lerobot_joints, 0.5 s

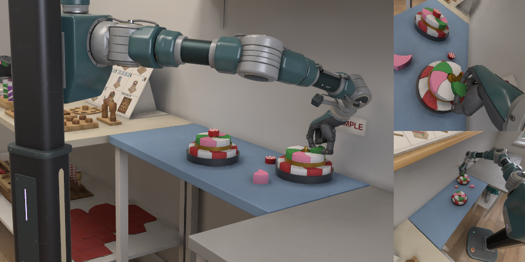R joints 84 86 -105 58 139 -72 -91, 408 -579 868, -5 2 -100, 63 77 -1, 19, tips 17 23 107, 17 68 108, 6 45 63, -10 42 56, -22 42 51. Torso joints 672. Base. Camera -1097 -1002 1307, 85 46 -24, 48 -87 3
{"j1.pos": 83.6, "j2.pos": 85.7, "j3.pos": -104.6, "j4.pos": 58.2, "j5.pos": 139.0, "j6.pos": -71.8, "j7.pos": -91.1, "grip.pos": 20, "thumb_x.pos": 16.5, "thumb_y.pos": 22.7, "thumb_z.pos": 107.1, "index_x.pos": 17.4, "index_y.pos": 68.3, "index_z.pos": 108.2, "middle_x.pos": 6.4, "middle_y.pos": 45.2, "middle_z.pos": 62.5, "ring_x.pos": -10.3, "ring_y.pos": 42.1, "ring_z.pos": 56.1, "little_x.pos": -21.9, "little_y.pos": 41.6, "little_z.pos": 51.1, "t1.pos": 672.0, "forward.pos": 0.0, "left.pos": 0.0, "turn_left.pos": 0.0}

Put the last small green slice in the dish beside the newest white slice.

{"j1.pos": 83.2, "j2.pos": 85.7, "j3.pos": -104.7, "j4.pos": 58.0, "j5.pos": 139.8, "j6.pos": -71.6, "j7.pos": -91.3, "grip.pos": 24, "thumb_x.pos": 16.5, "thumb_y.pos": 19.2, "thumb_z.pos": 107.1, "index_x.pos": 17.1, "index_y.pos": 71.3, "index_z.pos": 108.1, "middle_x.pos": 6.5, "middle_y.pos": 44.4, "middle_z.pos": 63.3, "ring_x.pos": -10.3, "ring_y.pos": 42.1, "ring_z.pos": 56.1, "little_x.pos": -21.5, "little_y.pos": 41.6, "little_z.pos": 51.0, "t1.pos": 671.9, "forward.pos": 0.0, "left.pos": 0.0, "turn_left.pos": 0.0}
